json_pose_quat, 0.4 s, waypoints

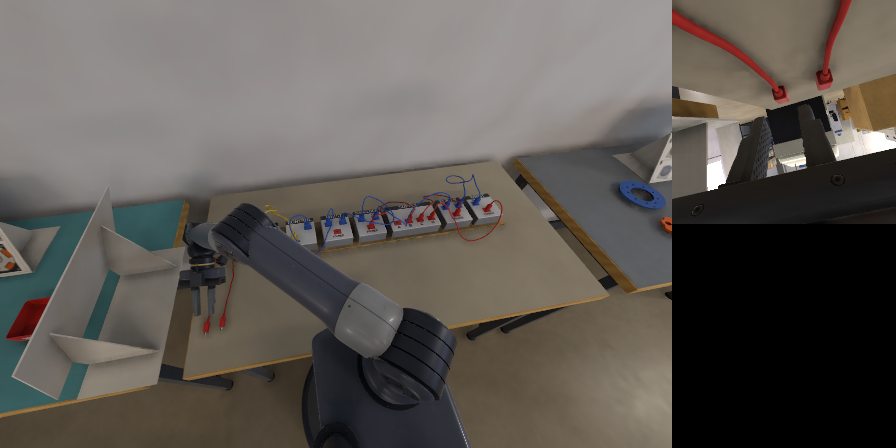R 294 477 41, -85 8 -53, -9 -100 0, 28. Base. Head -10 54. Camera 13 143 770, 58 -10 -81, -18 -98 0
{"arm": {"position": [0.294, 0.477, 0.041], "rotation": [0.022, -0.872, 0.039, 0.487], "gripper": 0.028}, "base": [0.000, 0.000, 0.000], "head": [-0.176, 0.943]}

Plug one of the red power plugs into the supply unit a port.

{"arm": {"position": [0.265, 0.481, 0.016], "rotation": [0.023, -0.872, 0.041, 0.486]}, "head": [-0.174, 0.943]}
